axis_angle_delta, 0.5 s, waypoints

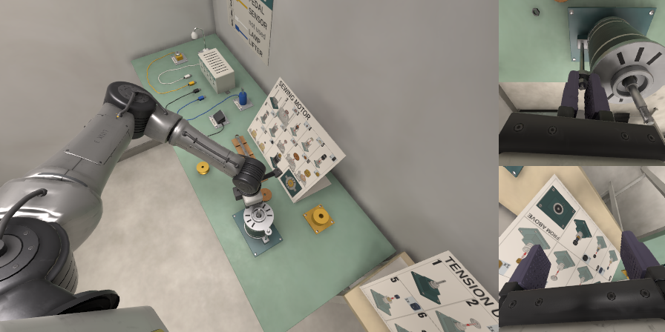R 326 -512 1108, 18 1 -98, -71 69 -13, 94. L 403 244 1004, 0 0 -100, -43 -90 0, 12. Base. Head 45 61. Camera 206 46 1732, 34 34 -88, 71 -71 0

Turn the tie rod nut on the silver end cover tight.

right position: 0.0 0.0 0.0
left position: 0.0 0.0 0.0; rotation: 0.00 0.00 1.00 7.0; gripper: 2.7
base: 0.0 0.0 0.0
